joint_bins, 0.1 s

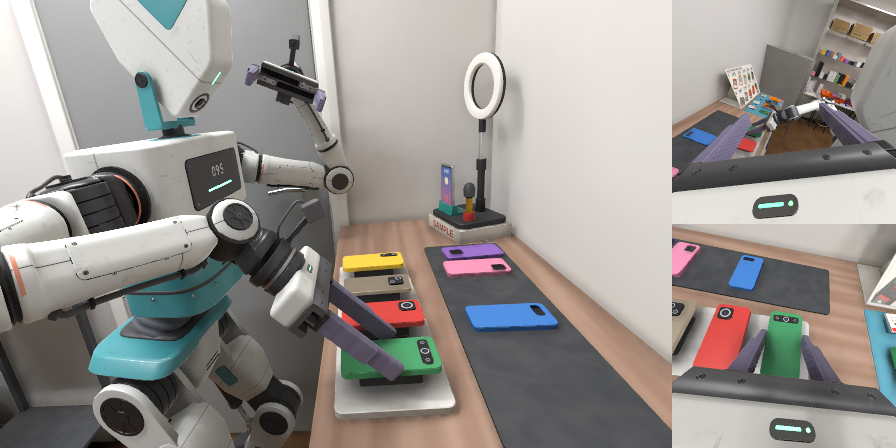R joints 98 78 -102 135 -130 59 61, 488 -273 57, 69 10 -71, 14 -99 0, 64. L joints 70 21 -3 133 -85 88 49, 305 26 406, 23 -96 -18, -86 -29 42, 128. Torso joints 311. Camera 521 -683 368, -19 93 -30, 98 17 -10

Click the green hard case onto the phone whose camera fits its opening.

127 127 128 127 128 128 128 106 128 128 128 128 128 128 128 255 128
